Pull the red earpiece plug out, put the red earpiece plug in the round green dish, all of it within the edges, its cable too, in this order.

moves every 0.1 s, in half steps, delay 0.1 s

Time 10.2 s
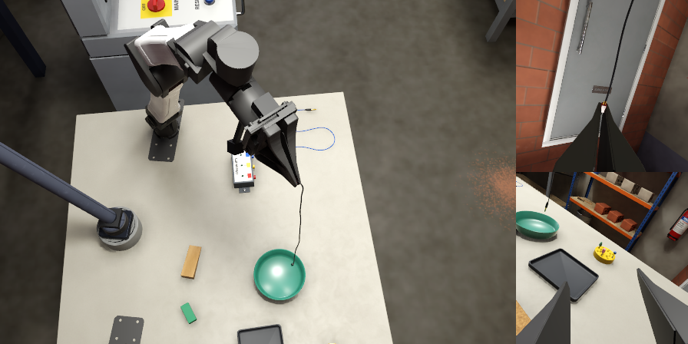C564 R477755249582519553554446436075 L513673327557524421581500559004

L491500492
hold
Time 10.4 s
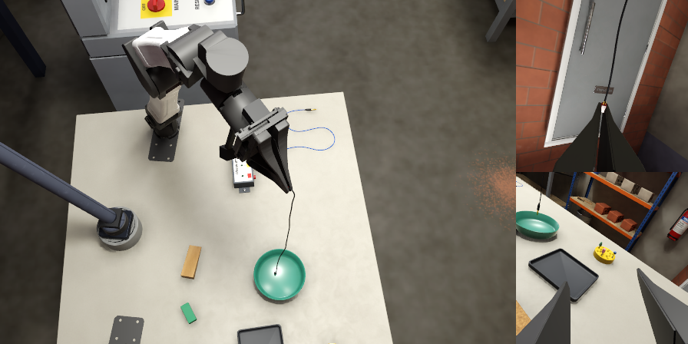C564 R477755249582519553554446436075 L511673325557524421581500559004

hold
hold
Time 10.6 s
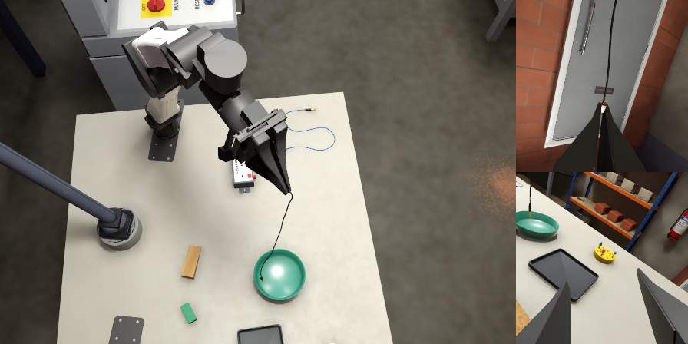C564 R477755249582519553554446436075 L511673325557524421581500558004

hold
hold
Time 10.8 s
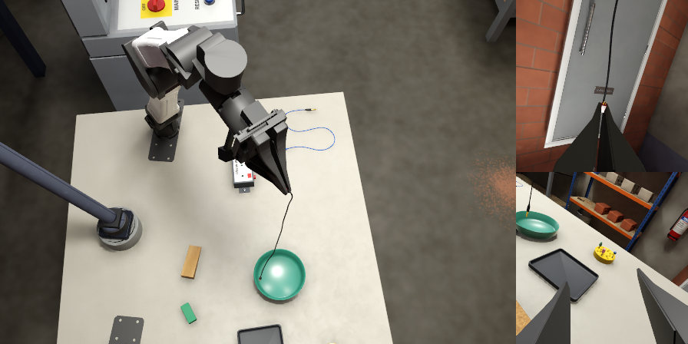C564 R477755249582519553554446436075 L511673325557524421581500558004

hold
hold
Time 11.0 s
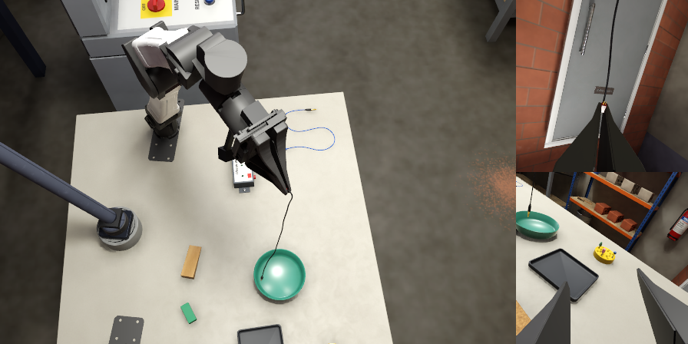C564 R477755249582519553554446436075 L511673325557524421581500558004

hold
hold
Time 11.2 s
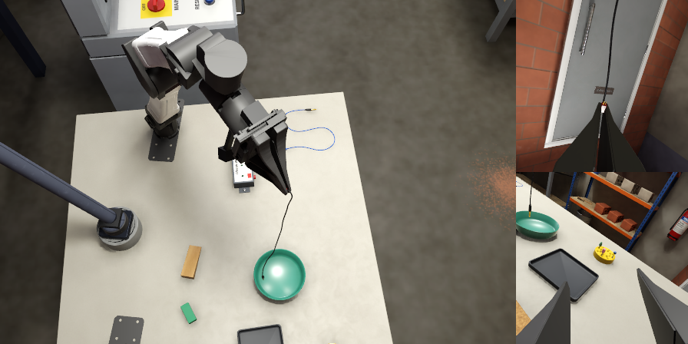C564 R477755249582519553554446436075 L511673325557524421581500558004

hold
hold
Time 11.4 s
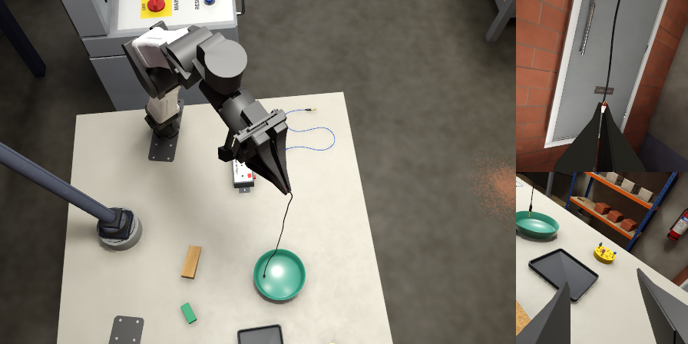C564 R477755249582519553554446436075 L511673325557524421581500558004

hold
hold
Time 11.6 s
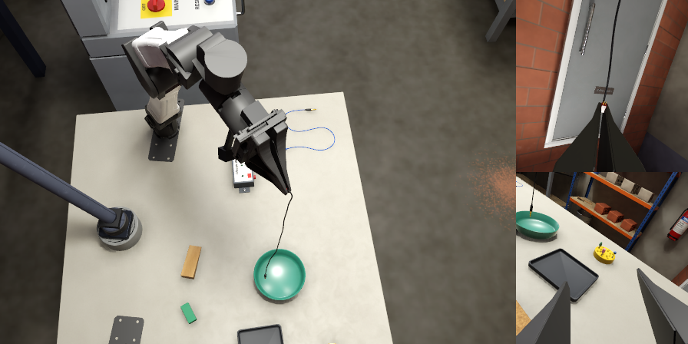C564 R477755249582519553554446436075 L511673325557524421581500558004

hold
hold
